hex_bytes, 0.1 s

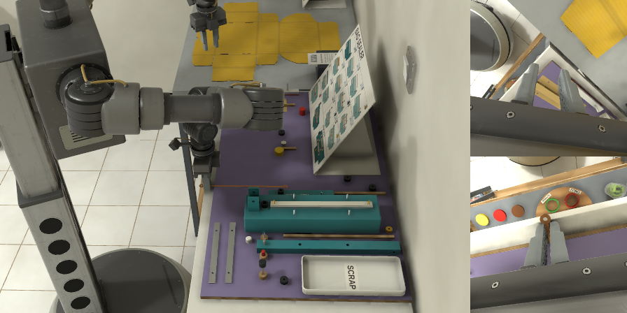R -145 1152 1224, 0 100 0, 7 0 100, 4. L -137 988 1732, 0 100 0, 90 0 44, 28. Base. Camera 1973, -4 65 76, 100 6 0

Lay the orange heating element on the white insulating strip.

800800800800800800F33800800800800800800BE0800800800
